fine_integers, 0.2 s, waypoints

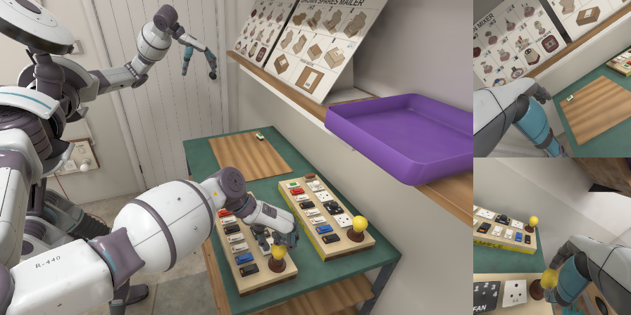R 661 -497 131, 10 -6 -99, 86 -49 12, 27, tips 18 25 153, 27 90 155, 8 56 87. L 610 330 412, 0 0 -100, -100 0 0, 119, tips 22 14 152, 30 -130 154, 6 -130 154. Base. Camera 431 -898 727, 23 80 -55, 96 -29 -2
66078,-49727,13059,26221,15299,926,2732,1751,2530,15274,2712,8996,15518,837,5608,8682,60982,33031,41189,22188,-22210,45,11900,2152,1368,15190,2991,-12963,15359,582,-13014,15448,0,0,0

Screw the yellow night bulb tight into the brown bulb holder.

66079,-49746,13038,26250,15311,940,688,-58,4009,15313,4475,7585,15442,837,5609,8617,60982,33010,41209,22189,-22212,43,11900,2152,1368,15190,2991,-12963,15359,582,-13014,15448,6,-5,-1
